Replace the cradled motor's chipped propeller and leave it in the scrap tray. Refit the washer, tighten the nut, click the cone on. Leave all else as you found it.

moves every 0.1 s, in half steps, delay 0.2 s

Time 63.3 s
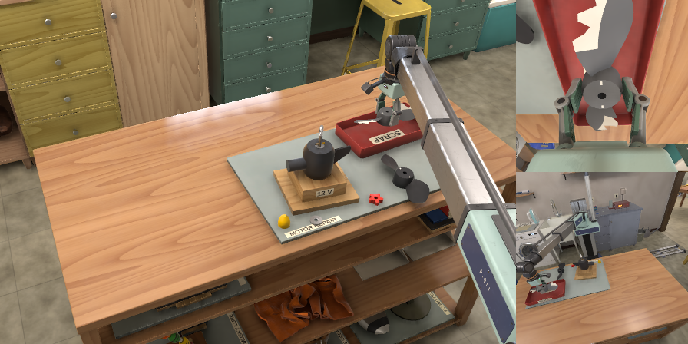C540 R600738601500600500454500589057e602681576

R500556500
R500548500
R500534500
R500522500
R500516500
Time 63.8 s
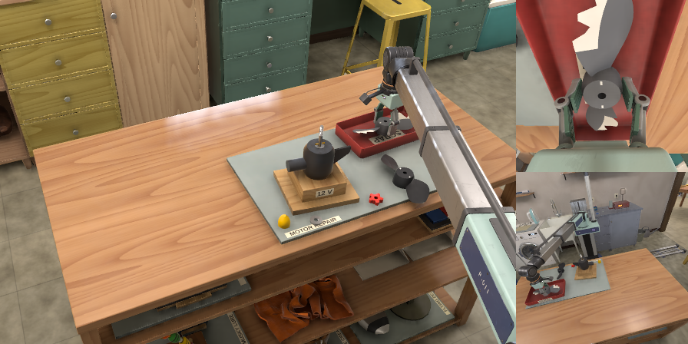C540 R600747601500600499454500589057e602689576

hold
hold
hold
R500502500500500500516
hold
hold
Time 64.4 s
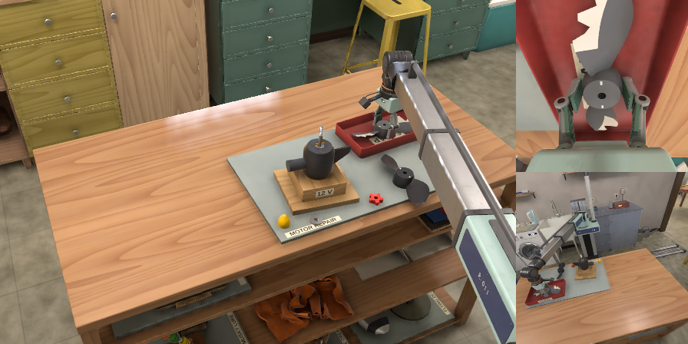C540 R600750601500600500454500589057e602692577

hold
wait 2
R500486500
R500462500
R501438498
R501426496500502500500
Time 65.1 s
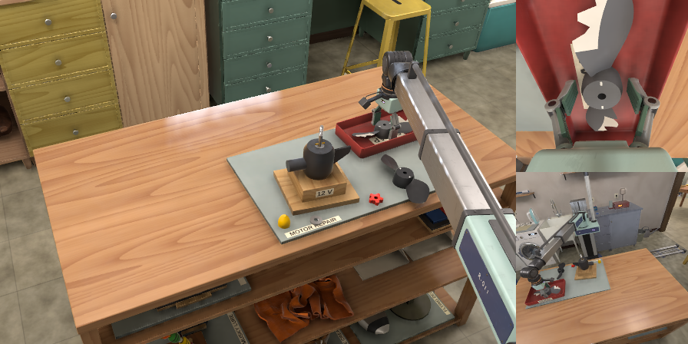C540 R600750601500600500454500589073e602692576

R503432478500516500500
R504446450500536500500
R506464422500558500500
R508478405500574500500
R508486397500584500500
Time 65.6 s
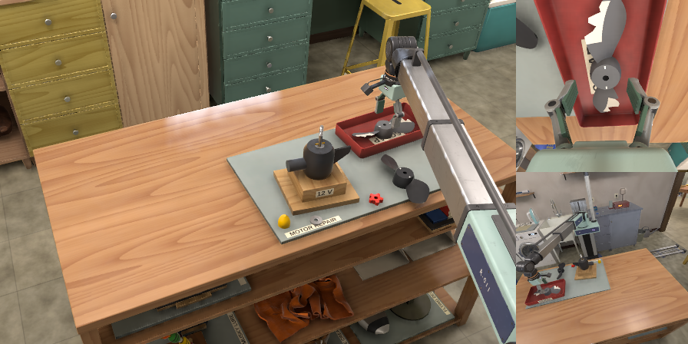C540 R600737598500600500460500592073e602681574

R508494393500590500500
R508498393500590500500
R508500393500592500500
R508502393500590500500
R507506395498590499500
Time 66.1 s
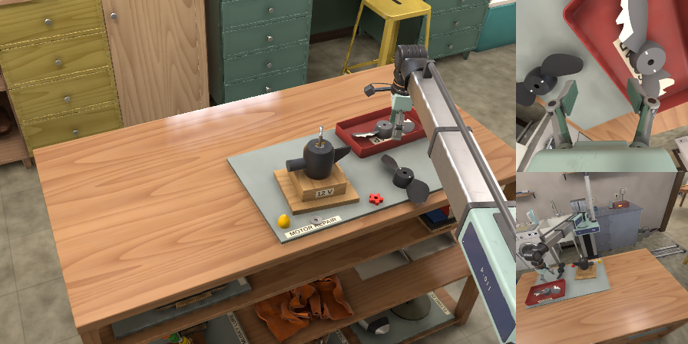C540 R602734578500600500517500599073e604678553

R509510396497590501500
R509516396497588501500
R508526407500576500500
R506536430500554500500
R502536456500532500500
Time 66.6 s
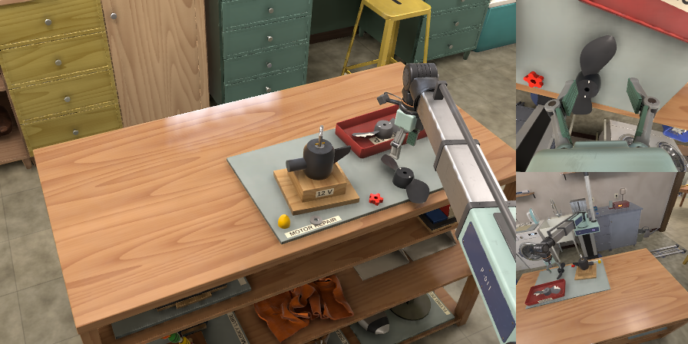C540 R604735556500600500573500569073e605680531

R502524479
hold
hold
hold
R500514500500500500500
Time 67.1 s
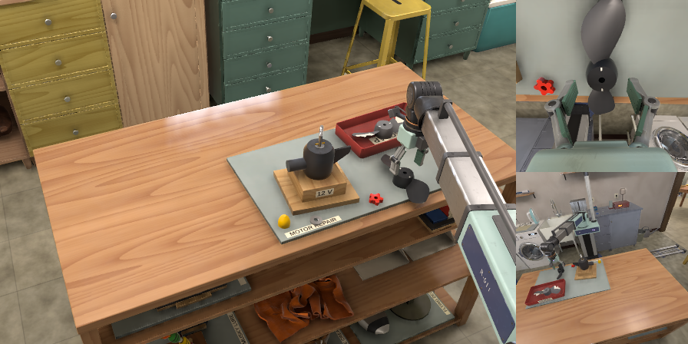C540 R605741546500600500588500548073e606684521

R498530499500502500500
R498544499
R498548499
R500540500
R500530500
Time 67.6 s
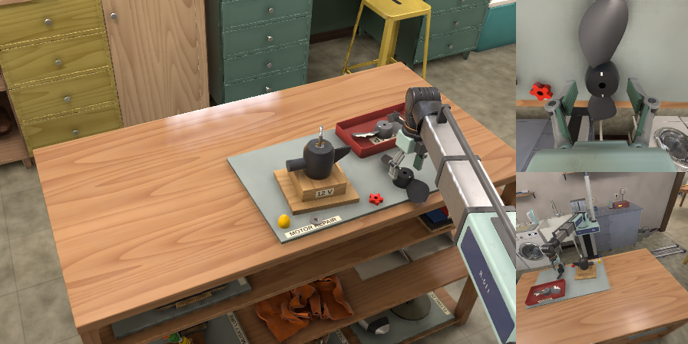C540 R605745546500600500588500547073e606688521

R500518500
R500508500500500500460
R500504500500500500460
R500502500500500500460
R500500500500500500460
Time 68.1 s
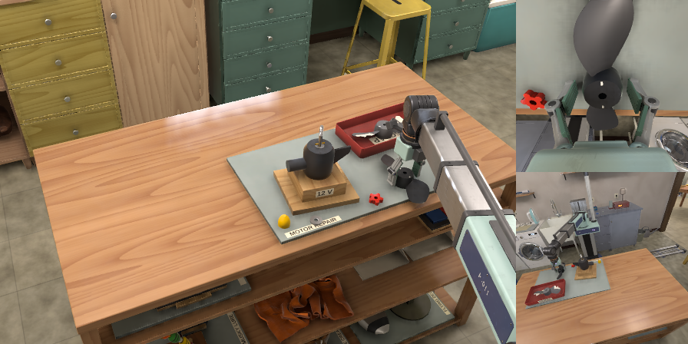C540 R605751546500600500588500547073e606693521

R500500500500500500460
R500500500500500500490
R500496500500500500490
R500482500500500500490
R500462500
R500428500
R500400500500496500500
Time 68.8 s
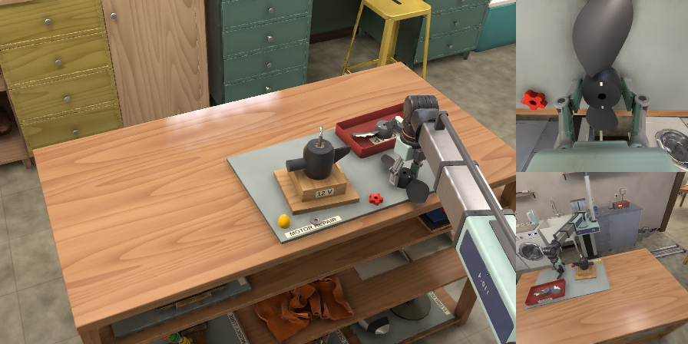C540 R605750546500600500588500547057e606693521

R496378499500484500500
R491370499500470500500
R479368496500456500500
R467370495500446500500
R449376493500442500500
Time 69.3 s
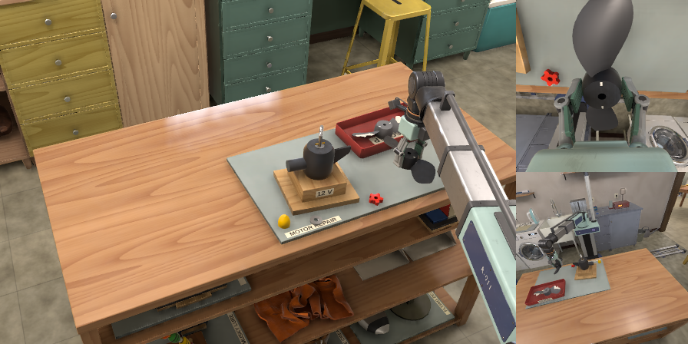C540 R604731546500600500585500553057e606676521

R433386492500440500500
R414398489500440500500
R401412487500440500500
R387426486500440500500
R380442486500440500500
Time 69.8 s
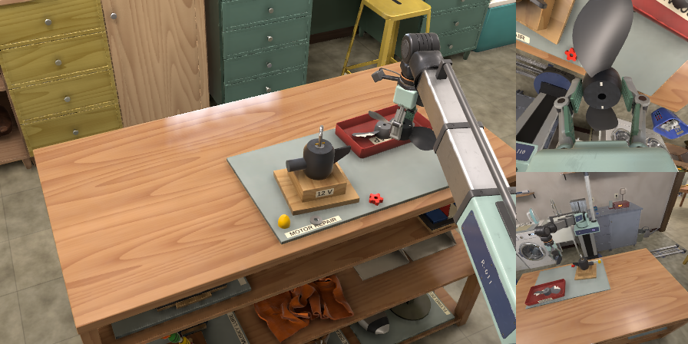C540 R594706544500600500557500582057e596654520

R374456484500440500500
R371466485499438502500
R368476483499438502500
R368486483499440502500
R376498485500442500500
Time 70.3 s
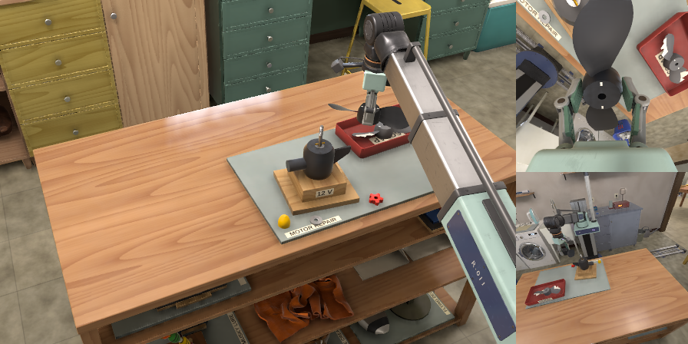C540 R569694541500600500517500599057e575643518

R390510485500446500500
R423520490500458500500
R456526495500472500500
R482520498
hold
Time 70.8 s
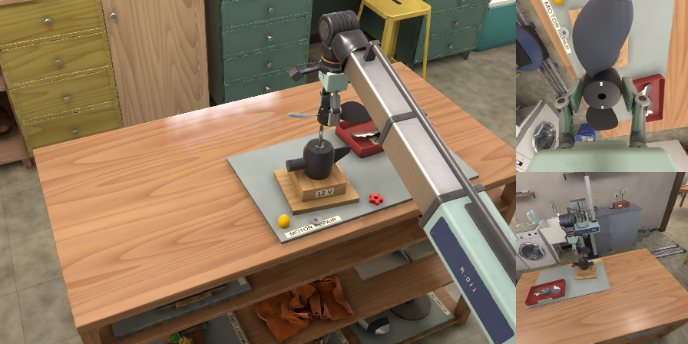C540 R545693538500600500476500597057e554643516

hold
hold
hold
R500504500
R500508500
R500512500
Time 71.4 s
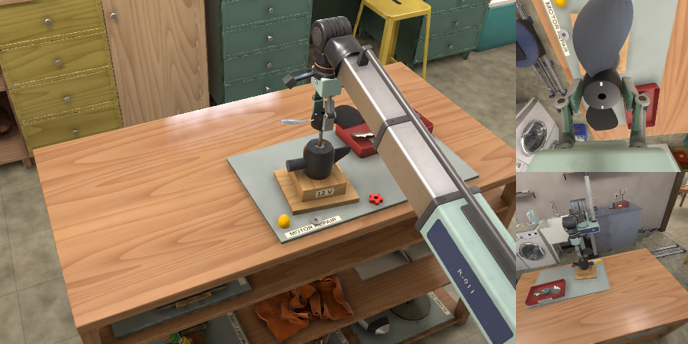C540 R543696538500600500471500596057e552646515

R500514500
R500522500
R500534500
R500546500
R500554500
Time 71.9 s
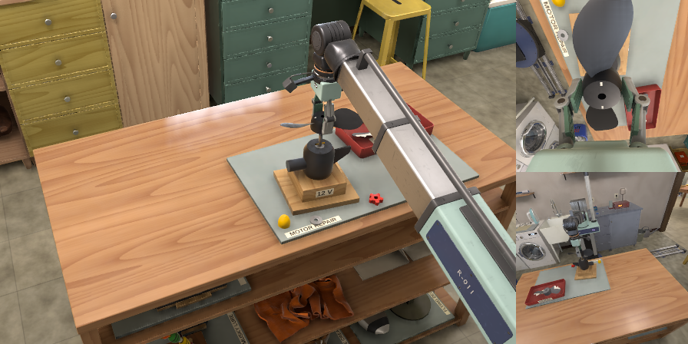C540 R543699538500600500471500596057e552648515

R500556500
R500554500
R501542498
R501528498
R500516500
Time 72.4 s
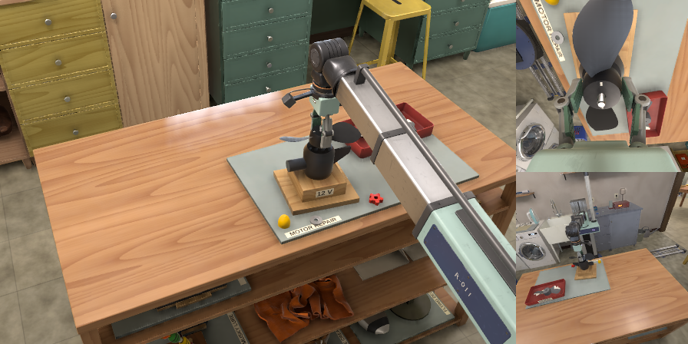C540 R543710538500600500471500596057e552657515

R500506500
hold
hold
R500502500500500500516
hold
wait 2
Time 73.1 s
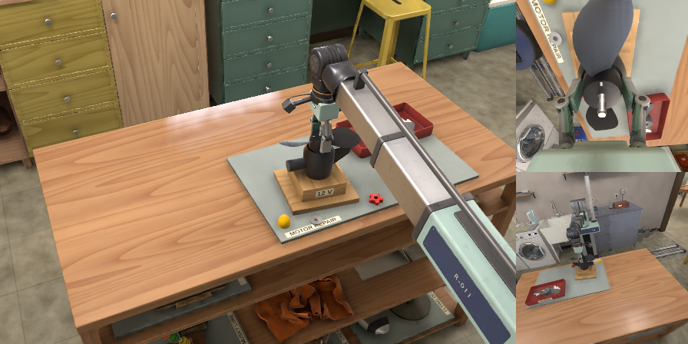C540 R543713538500600500471500596057e552660515

hold
hold
R500486500
R500460500
R501432498500502500472
R501410496500504500500
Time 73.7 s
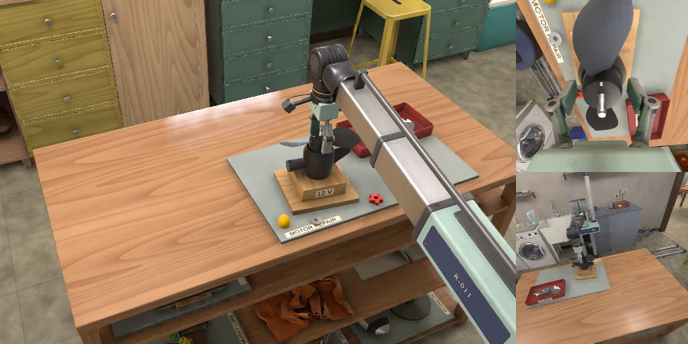C540 R543712538500600500471500596073e552660515

R499414476500516500500
R495434442500536500500
R493464405500558500500
R492490377500574500500
R494520374499582502500
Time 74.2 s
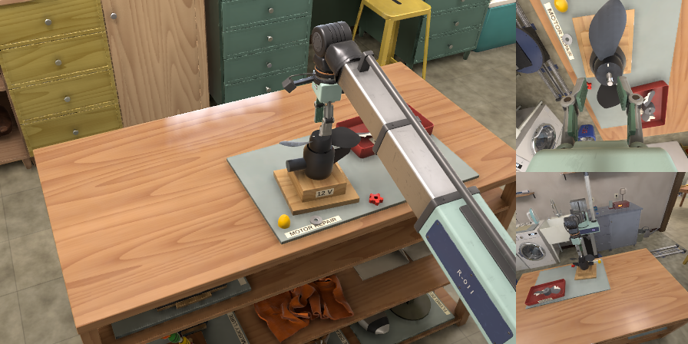C540 R542697532500600500482500598045e552647512

R493554383499586502500
R494590410499586502500
R496618440500586500500
R499632466500586500500
R498640484500586500500
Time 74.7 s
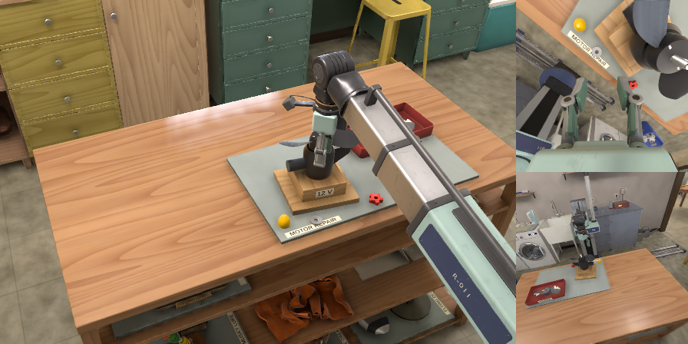C540 R541705509500600500540500592045e552652489

R499642494500586500500
R500642500500584500500
R500630500500572500500
R500608500500552500500
R501576498500532500500
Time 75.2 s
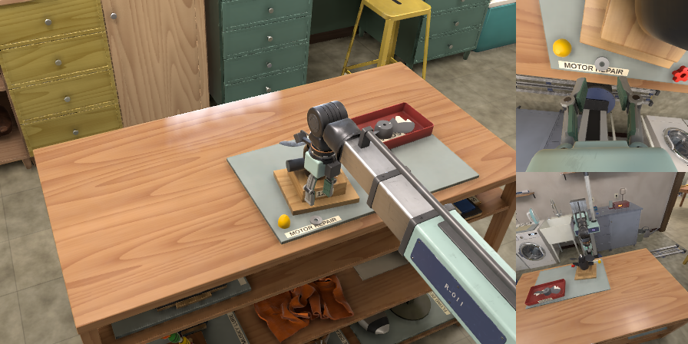C540 R541734506500600500585500553045e552677484

R500542500
hold
hold
hold
R500508500
